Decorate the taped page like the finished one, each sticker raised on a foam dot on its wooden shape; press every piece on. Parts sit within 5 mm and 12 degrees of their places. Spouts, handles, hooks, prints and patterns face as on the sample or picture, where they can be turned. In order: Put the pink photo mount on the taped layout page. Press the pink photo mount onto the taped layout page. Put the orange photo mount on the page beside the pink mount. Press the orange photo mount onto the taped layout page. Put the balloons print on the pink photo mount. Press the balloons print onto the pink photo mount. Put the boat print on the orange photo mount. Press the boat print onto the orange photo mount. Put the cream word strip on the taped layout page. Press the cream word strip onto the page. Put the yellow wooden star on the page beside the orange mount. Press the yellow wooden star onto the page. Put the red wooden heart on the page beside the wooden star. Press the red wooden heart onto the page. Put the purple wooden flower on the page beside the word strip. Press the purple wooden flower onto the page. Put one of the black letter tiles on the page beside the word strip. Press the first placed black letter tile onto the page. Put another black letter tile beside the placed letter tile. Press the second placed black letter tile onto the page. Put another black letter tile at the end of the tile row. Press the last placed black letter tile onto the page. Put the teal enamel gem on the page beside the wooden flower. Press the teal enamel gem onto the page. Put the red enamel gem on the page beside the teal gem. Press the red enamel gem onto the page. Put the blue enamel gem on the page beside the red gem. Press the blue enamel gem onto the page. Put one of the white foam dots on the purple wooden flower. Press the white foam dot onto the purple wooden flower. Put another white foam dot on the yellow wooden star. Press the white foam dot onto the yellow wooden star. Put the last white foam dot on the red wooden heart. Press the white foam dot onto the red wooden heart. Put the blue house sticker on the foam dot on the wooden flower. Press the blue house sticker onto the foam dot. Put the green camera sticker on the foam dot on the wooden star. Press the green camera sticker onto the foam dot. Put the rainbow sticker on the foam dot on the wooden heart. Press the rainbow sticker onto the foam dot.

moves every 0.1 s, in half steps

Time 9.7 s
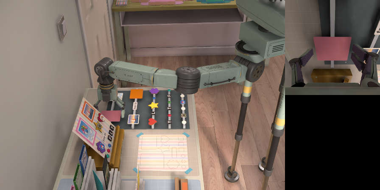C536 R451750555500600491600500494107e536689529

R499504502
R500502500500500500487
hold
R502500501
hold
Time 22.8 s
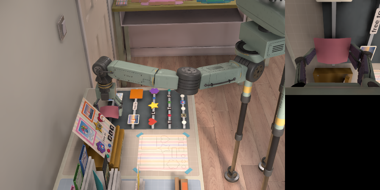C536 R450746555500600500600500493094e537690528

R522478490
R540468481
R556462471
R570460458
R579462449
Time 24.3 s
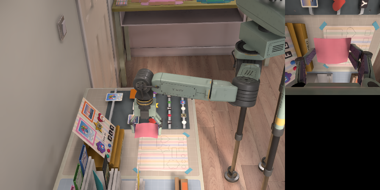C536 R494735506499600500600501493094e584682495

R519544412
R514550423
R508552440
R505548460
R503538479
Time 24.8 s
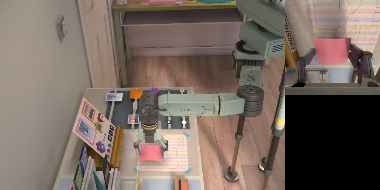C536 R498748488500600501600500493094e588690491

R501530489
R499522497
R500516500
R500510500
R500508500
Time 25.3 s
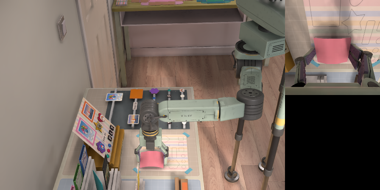C536 R498754486500600500600500493094e588693491

hold
hold
hold
R500500500500500500508
hold
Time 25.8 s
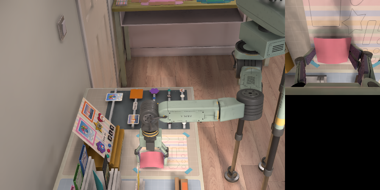C536 R498754486500600500600500493095e588693491

hold
hold
R500492500
R500478500
R500474500500500500460
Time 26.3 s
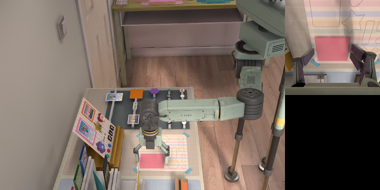C536 R498752486500600500600500493102e588692491

R500486500500500500460
R500498500500500500460
R500500500500500500460
R500500500500500500460
R500500500500500500460
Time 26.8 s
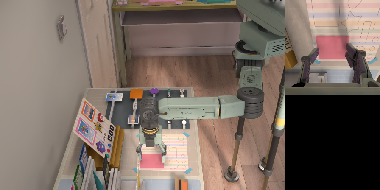C536 R498750486500600500600500493073e588691491

R500500500500500500460
R500500500500500500460
hold
hold
hold
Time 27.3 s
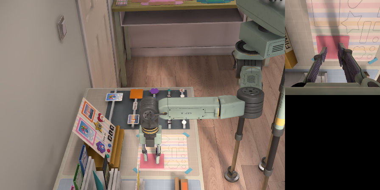C536 R498750486500600500600500493028e588691491

hold
R500504500
R500508500
R500512500
R500516500
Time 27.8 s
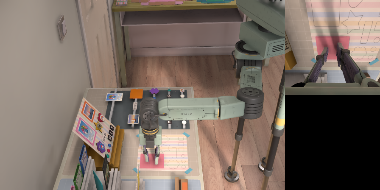C536 R498752486500600500600500493024e588692491

R500514500
hold
hold
R500502500
R500492500
R501480503
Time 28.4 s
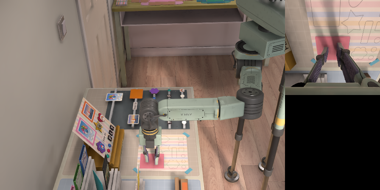C536 R498752486500600500600500493024e588691491

R500468509500498500540
R496462527500498500540
R491462549500500500540
R487470576500502500540
R485480599500500500535
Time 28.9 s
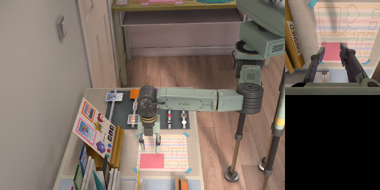C536 R496743496500600500600500494049e587686493

R483488611
R482492609
R482494611
R482496611
R482498609
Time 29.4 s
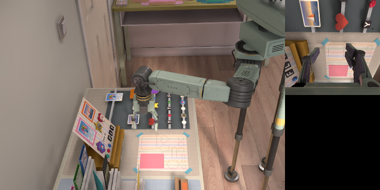C536 R492740526500600499600500494075e578683497

R483500607
R482500609
R482500611
R482502609
R483504607
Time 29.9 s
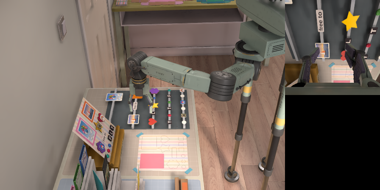C536 R487741555500600499600500494075e563680505

R483504611
R482504609
R482504604
R484506601
R487510589
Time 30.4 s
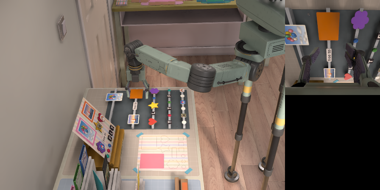C536 R483742584500600500600500494075e547680519

R489512572
R492514551
R494516532
R497510516
hold
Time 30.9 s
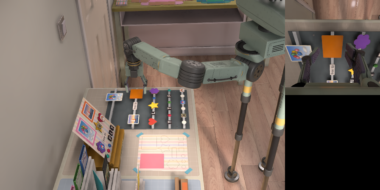C536 R481745596500600500600500494075e540681527

R500500500
hold
R500502500
R500512500491500500500
R500520500482502500500
R499520502487502500500
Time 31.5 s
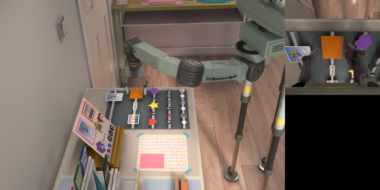C536 R481748596500600494600500493075e538681530

R500514500
hold
hold
R500500500500500500487
hold
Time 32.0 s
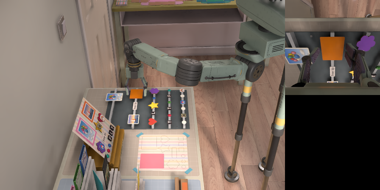C536 R481749596499600492600500493075e538681531

hold
hold
hold
hold
hold
R498502499512500499500e510504483
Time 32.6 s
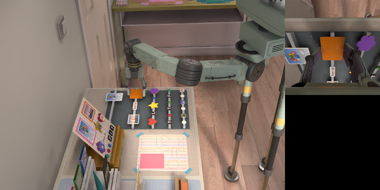C536 R481749596500600492600500493064e539681529

R498504499525500498500
R497502496531500499500
R497500496529500500500
R496498498518500500500
hold
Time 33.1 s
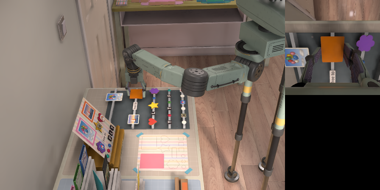C536 R481750596501599514600500493064e543687521

hold
R498500504484500501500
R498500504468500503500
R497500505461500504500
R497498505465500504500
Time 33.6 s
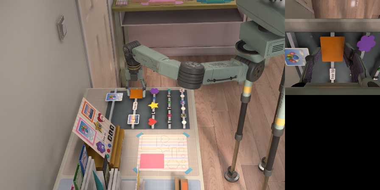C536 R481750596500600496600499493064e539681529

R496498505479500503500
R496498503
R500500500497500501500
hold
R500498500500500500500
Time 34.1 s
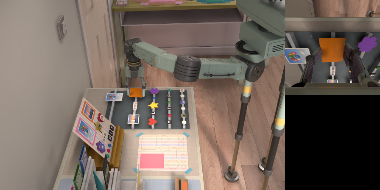C536 R481750597499599486600500494062e537679534

R500490500509500500500
R499482497516500499500
R500476496519500498500
R499474497518500500500
R500482500512500499500
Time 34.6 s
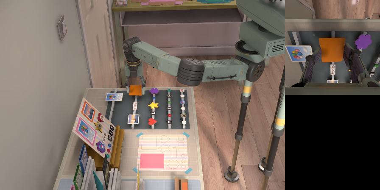C536 R481745596500600498600500494062e540680528

hold
hold
hold
R502494486
R505486469
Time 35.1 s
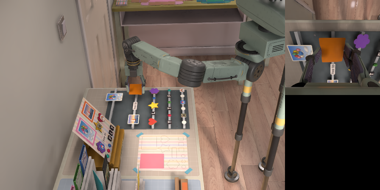C536 R481744595500600500600500493062e541680527

R509484447
R513488429
R517492411
R518494400
R519496394
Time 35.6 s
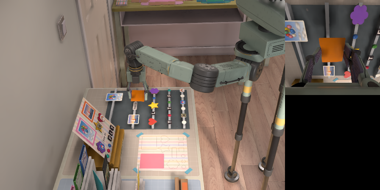C536 R485741575500600500600500494062e552679514

R520498395
R519500392
R519500394
R520500397
R520502397
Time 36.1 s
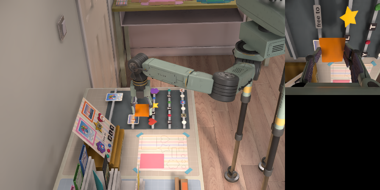C536 R490741546500600501600500494062e568681502

R518504396
R519506394
R518510400
R518516409
R514528427
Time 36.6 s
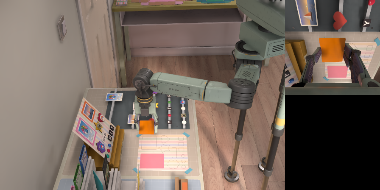C536 R494743520500600501600500493062e581684495

R509534447
R504534473
R501530487
R501522498
R500516500
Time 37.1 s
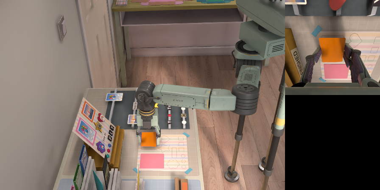C536 R495751512500600500600500493062e584689493

R500510500
R500508500
hold
hold
hold
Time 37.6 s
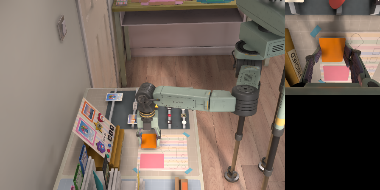C536 R495753512500600500600500494062e584689493

R500500500499500502507
hold
R500500500500500500500
hold
R500496500
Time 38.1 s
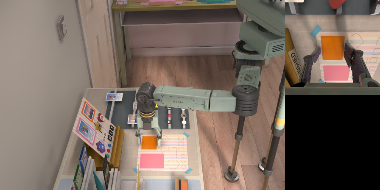C536 R495753512500600500600500493069e584689493

R500488500
R500486500500500500460
R500492500500500500460
R500498500500500500460
R500500500500500500460
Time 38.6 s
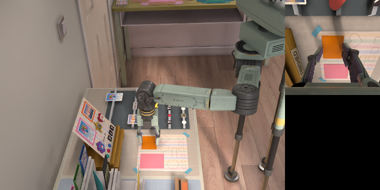C536 R495750512500600500600500494052e584688493

R500500500500500500460
R500500500500500500466
hold
hold
hold
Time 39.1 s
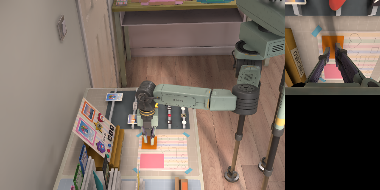C536 R495750512500600500600500494014e584688493

hold
R500504500
R500508500
R500512500
R500516500
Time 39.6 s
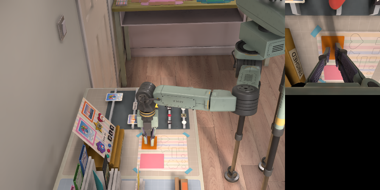C536 R495752512500600500600500494014e584689493

R500514500
hold
R500512500
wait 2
R500502500
R500492500
R498480504
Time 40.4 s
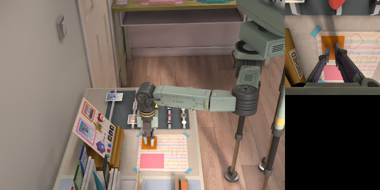C536 R495751512500600500600500493014e584688493

R499470511500500500540
R494464532500500500540
R487464556500500500540
R480472581500500500540
R473484600500500500540
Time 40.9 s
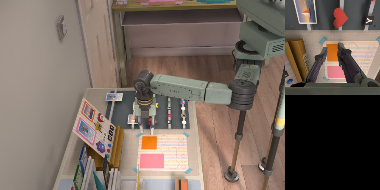C536 R493743523500600500600500494034e579684496

R466490610500500500540
R464494607500500500540
R457498606500500500540
R453500601500500500532
R448500602
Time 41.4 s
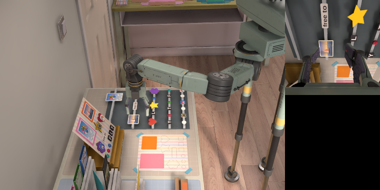C536 R483742552500600499600500494078e560682507

R445500600502500501500
R438502599
R435504591
R433506588
R431506582
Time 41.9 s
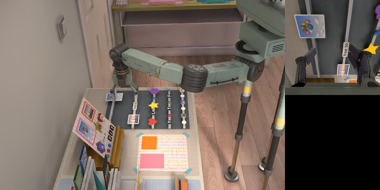C536 R467743578501600500600499494092e540684526

R437508570
R449512551
R461516537
R474518523
R487512509
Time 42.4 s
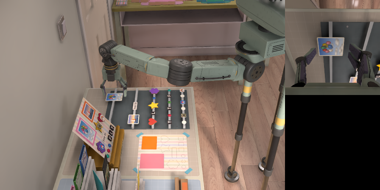C536 R454746591501600500600499494092e530688542

hold
hold
hold
R497510501490500502500
R497520501481500502500
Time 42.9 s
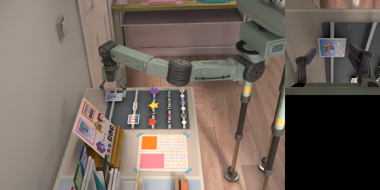C536 R454747591500600498600500494092e529688543

R499518502487500500500
R500512500494500499500
hold
hold
R500500500500500500488
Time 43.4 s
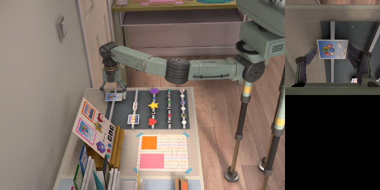C536 R453750592499600491600500494093e528688546

hold
hold
hold
R499500502502500501500
R500502500513500500500
